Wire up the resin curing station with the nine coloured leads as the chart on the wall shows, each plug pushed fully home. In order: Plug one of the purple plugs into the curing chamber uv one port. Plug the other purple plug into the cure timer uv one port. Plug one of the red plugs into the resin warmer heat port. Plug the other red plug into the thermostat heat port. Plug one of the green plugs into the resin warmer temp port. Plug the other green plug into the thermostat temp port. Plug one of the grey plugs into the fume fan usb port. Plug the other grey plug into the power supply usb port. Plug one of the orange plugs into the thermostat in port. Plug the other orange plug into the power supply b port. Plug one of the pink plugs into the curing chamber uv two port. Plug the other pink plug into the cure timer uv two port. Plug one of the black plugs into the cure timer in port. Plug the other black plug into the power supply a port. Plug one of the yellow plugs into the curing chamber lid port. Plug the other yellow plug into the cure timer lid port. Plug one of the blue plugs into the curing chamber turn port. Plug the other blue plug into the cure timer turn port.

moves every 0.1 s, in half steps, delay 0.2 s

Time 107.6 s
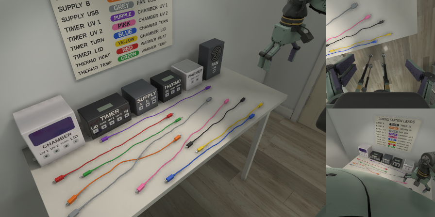C540 R603598430500600500591500540120e685564404

hold
B500502502
B501507507
B501515513
B501523520
B501529525
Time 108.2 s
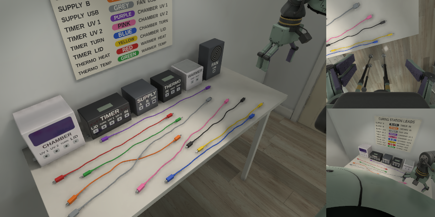C540 R600598429500600500591500542120e683564404

B502534530
B502537533
B502539536
B501540536
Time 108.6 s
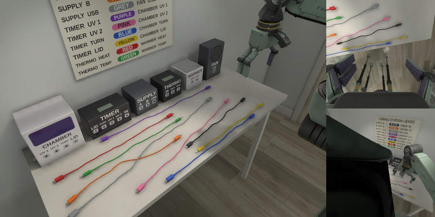C540 R578598420500600500587500549120e665564402

B501539535
B501537533
B502533530
B502528525
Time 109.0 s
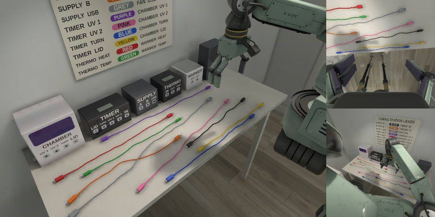C540 R550598406500600500582500558120e639564398

B501522520
B501515513
B500507506
hold
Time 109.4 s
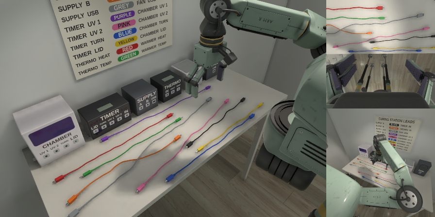C540 R533598396500600500578500563120e620564392

hold
hold
hold
hold
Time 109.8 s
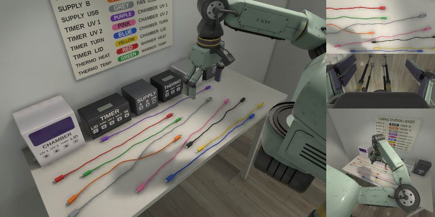C540 R531598394500600500577500564120e617564391

hold
R498502497498502501500
R495504494496506501500
R493506488494510502500
R491508482491514505500
R487510477488518504500
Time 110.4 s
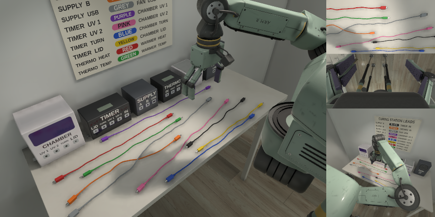C540 R531598393499600499578501562120e617564391

R484510474485522504500
R481510469483526504500
R480512465478530505500
R476512460475534504500
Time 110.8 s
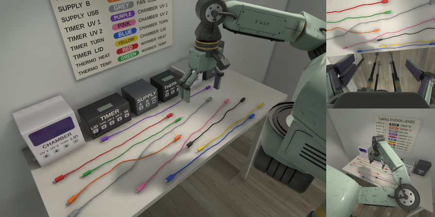C540 R528600389496599491586508551120e617565392

R473510457471540502500
R473506453467544501500
R470504450465546497500
R468500447461550496500
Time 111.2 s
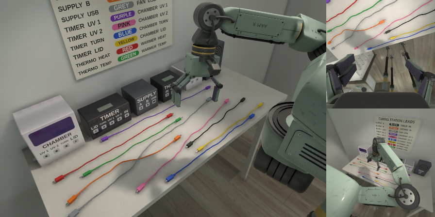C540 R523603380490596475595517525120e617565392

R466496445457556491500
R466492448452558487500e504506499
R462488449448562483500e504510502
R458482451445564480500e504510502
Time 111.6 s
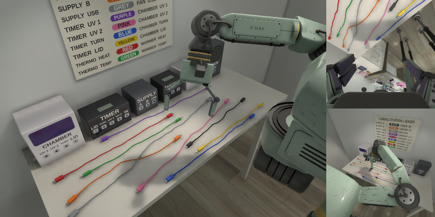C540 R516603369480587455598514484120e617564391

R458478457442564475500e503506500
R457474462435564470500e506508501
R453472471431566465500e506510501
R451468477426566459500e504506499
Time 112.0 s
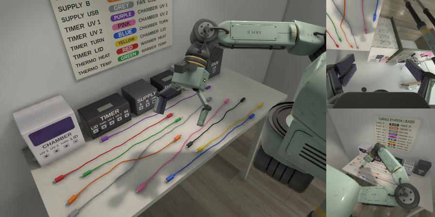C540 R508600359467569436580484442120e618565392

R452468487424564456500e504508499
R450470499421562453500e506510501
R451472509417560451500e507510499
R451476519414560446500e506508498
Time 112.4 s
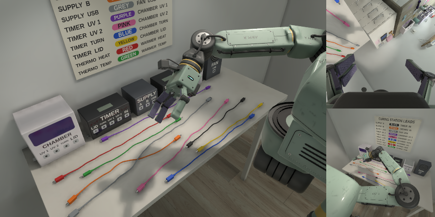C540 R497593354450544425534431436120e618566392

R451482532409558444500e506506498
R447484542406558447500e504506499
R435480557408562456500e501504502
R427476566424564469500e495502504
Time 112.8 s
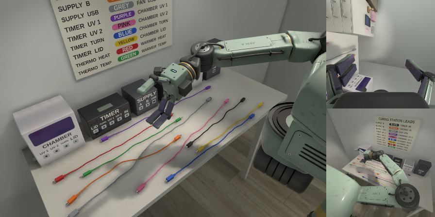C540 R487588357432522430481403489120e618567392

R429478572438562477500
R442488575448560480500
R453500576450560479500
R469514571453556476500
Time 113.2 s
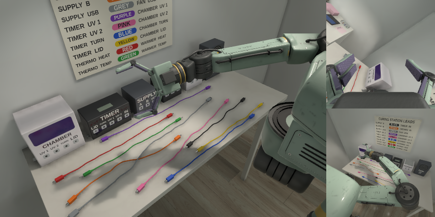C540 R472584370410509457467423554120e617567393

R482528568454554475500
R495540561456552474500e489498506
R504542550464548475500e491500507
R512542544476544473500e488496507
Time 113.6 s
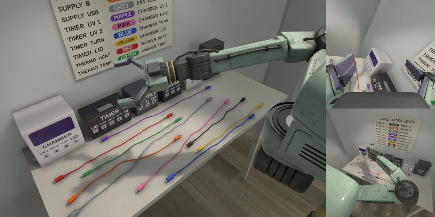C540 R465587386402517493486454588120e615566394

R519536533487538474500e487494506
R524534527490534475500e488490504
R531538526486534473500e484486502
R538544526477538475500e483484501
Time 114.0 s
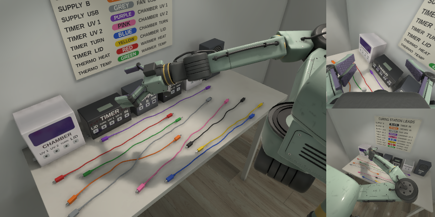C540 R467595395408536518509473596120e612566395

R544550523468546477500
R549550523465550479500
R551546518468548482500
R551540513472546484500
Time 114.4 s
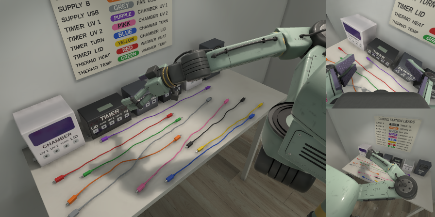C540 R475605400425556535532485594120e610563396

R547534508478540485500
R543528506482536487500e486484498
R538522506486532488500e488490502
R532516502490526490500
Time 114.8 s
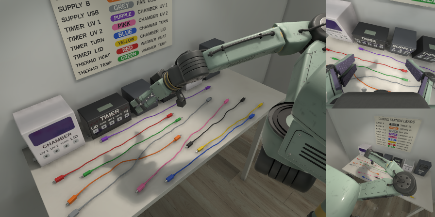C540 R486613403445572543560498580120e607558395

R524510501492518493500
R517508499493514495500
R510504500
R503502500
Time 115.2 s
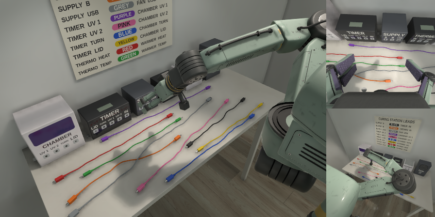C540 R493617404459579546575500567120e606556394

hold
hold
hold
R475510494498482494460e481540531
R448522490494462487460e461580560
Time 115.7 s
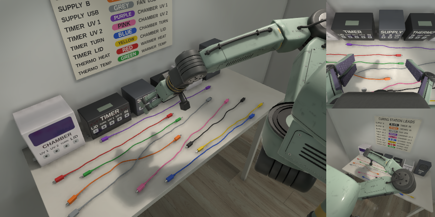C540 R494618404461580546577500564120e605556394

R430534489493450482460e442584565
R424534489495446481460e429556549
R420534487498444481460e422534537
R419534488499444480460e416522529
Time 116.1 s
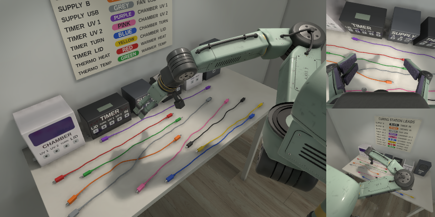C540 R485622403459584534560497580110e598568403

R422534488501446482460e413518523
R422532488503444482460
R424532489506446482460
R423534487509446483460
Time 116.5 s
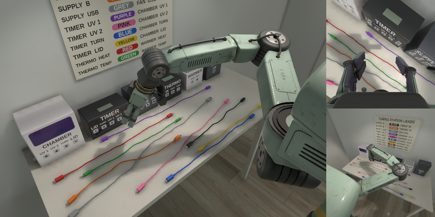C540 R468629400462591516522492597074e579574410

R423534487510446484466
R422534486512446486500e403516493
R428532486511456488500e410510487
R433524487509466493500e425510486
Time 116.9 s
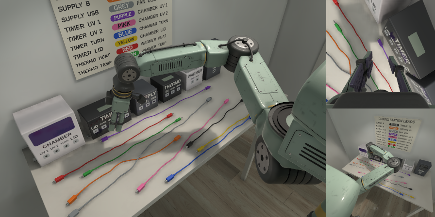C540 R451637397470595507480487597038e558579412

R461514493506482498500
R487504500
hold
R500498500
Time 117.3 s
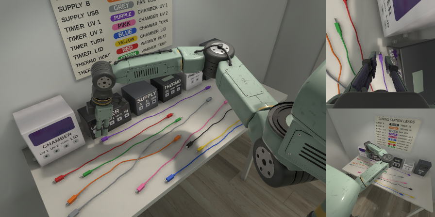C540 R438642394475597505455483588022e542581409

R500502500500500500500
R506512508502494493500
R511524514505488483500
R514534517507486479500
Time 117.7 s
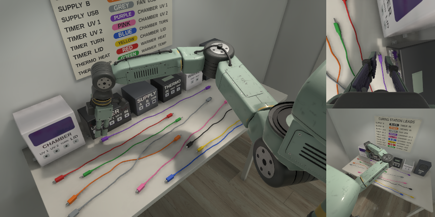C540 R438642395474596506455483588022e542581409

R512538516508486481500
R509540511507490487500
R503542507502496493500e488510497
R501530502496498498500
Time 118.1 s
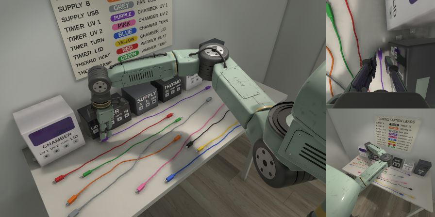C540 R441649398486599508445486582022e538583408

R504514499491498502500
R507504497487500506500
R508502494484500505500
R506500495484498505500
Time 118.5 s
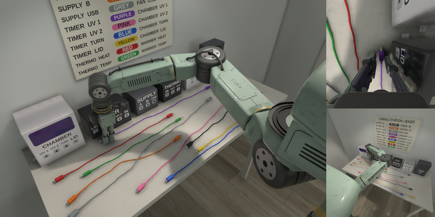C540 R441655399489599506442489581022e537585408

R506500495483498504500
R506502495484500505500
R505504496488500504500
R503506498494500502500
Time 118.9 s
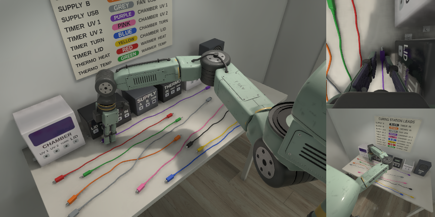C540 R443655397485599494442496581022e542590410

hold
hold
hold
R500504500499500498478
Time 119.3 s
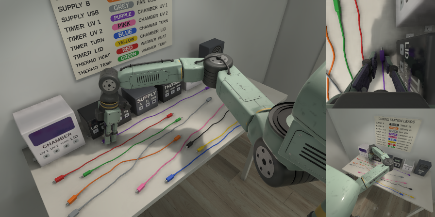C540 R443655397483598488442499581021e544592411

hold
R500504500500500500500
hold
R500504500
hold
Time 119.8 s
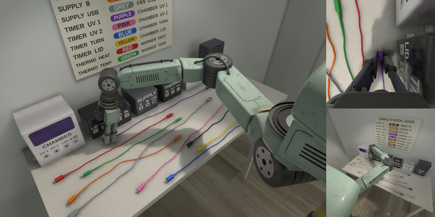C540 R443655397483598488442500581012e544592411

hold
hold
hold
hold
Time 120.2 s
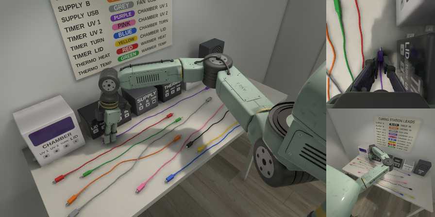C540 R443655397483598488442500581011e544592411

R498474497500504500500
R493444488500512500500e493462495
R476430470500530500500
R458438454500548500500
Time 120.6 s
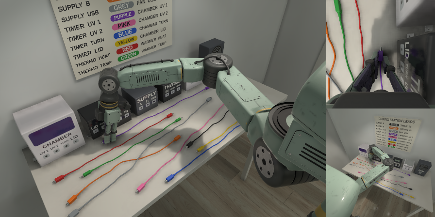C540 R443654397483598488443500582011e544592411

R446456446500558500500
R445472447500558500500e445462472
R446482448500560500500e441464468
R446490448500560500500e438472465
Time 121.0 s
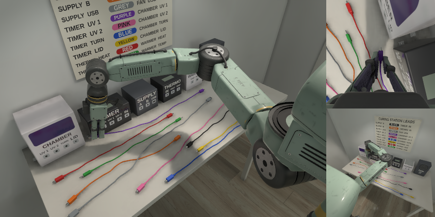C540 R436641388480598494471500596011e537582407

R445496447501560502500e435480460
R445498447501560502500e431484455
R445502447500562500500e429488449
R443506448500562500500e427492443
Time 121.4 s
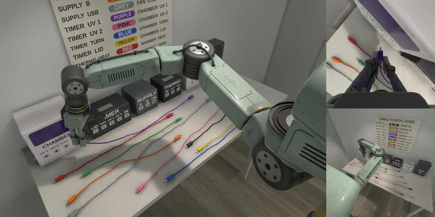C540 R425638378480598502509500600011e523576400

R442516447501560502500e426504439
R443524451501558502500e432510437
R447536466500550503500
R458540485500536503500
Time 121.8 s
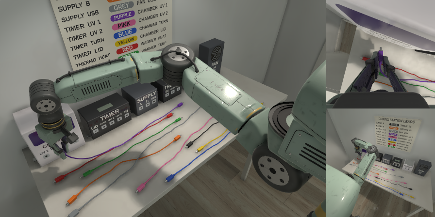C540 R412640366483598512556499583011e508575388

R475530497500518500500
R492512499500506500500
hold
hold
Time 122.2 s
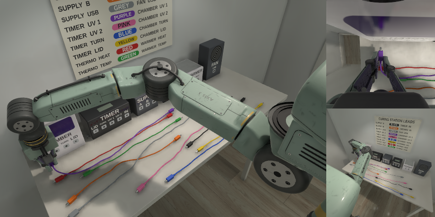C540 R403647361487598516577500564011e497580378

hold
hold
R489498509
R481498518
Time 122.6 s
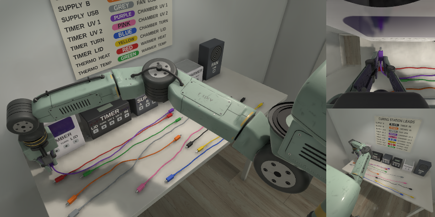C540 R403647361487598516577500564011e497580378

R481500521501498502500
R484500518
R484500518
R483500521
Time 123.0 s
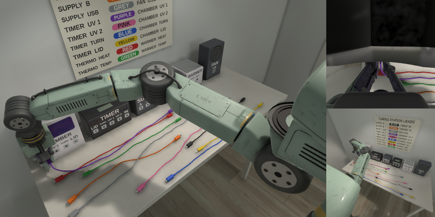C540 R400647364487598516576500565011e496581376

R487500518
R492500512
R498500504
R503500498e505490506
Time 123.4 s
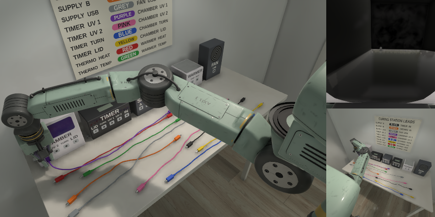C540 R398647365488598515576500565011e494582375

R503500498501502502500e504490502
R503498498
R503498498499500498500
hold
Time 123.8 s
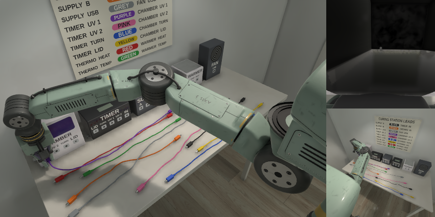C540 R398647365486598516576500564011e495581376

hold
R503498498500502500511
hold
hold
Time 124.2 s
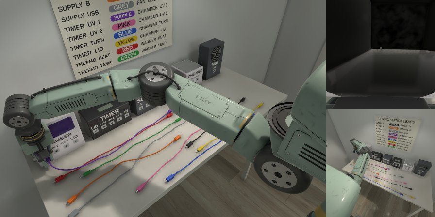C540 R398647365486598516576500565011e495581375

hold
R500498500
R502482499
R509464498
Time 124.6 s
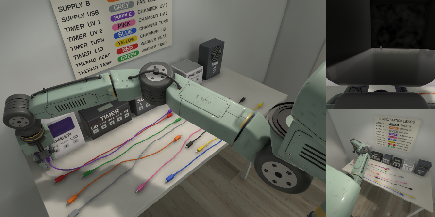C540 R399647365486598516577500564022e495581376

R537462508500512500500
R570468523500524500500e552458548
R592478544499534498500e569456560
R602486557499540498500e577462561
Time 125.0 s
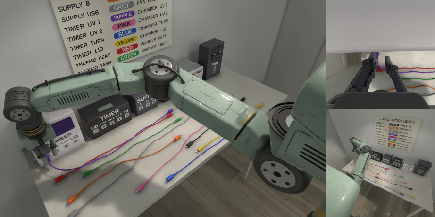C540 R404640366487598517580500560022e498578378

R601494563499542498500e579480560
R602496567499544498500e580500562
R599496567499544498500e579500554
R599498567500544497500e580496546
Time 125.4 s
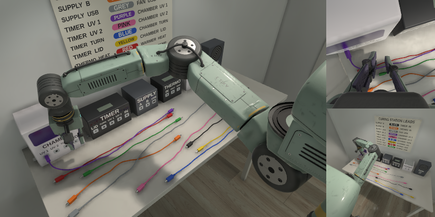C540 R425637378492598520594501535022e514570391

R599498567500544497500e582510545
R599500569499544498500
R597502571499544498500
R599504569499544498500e583492523
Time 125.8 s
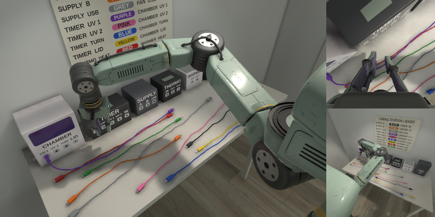C540 R446636392499598521600501503022e532570402

R598504568500544497500e585486517
R597504571500546497500e582492513
R593504569499544498500e579496509
R596506572499546498500e581494505
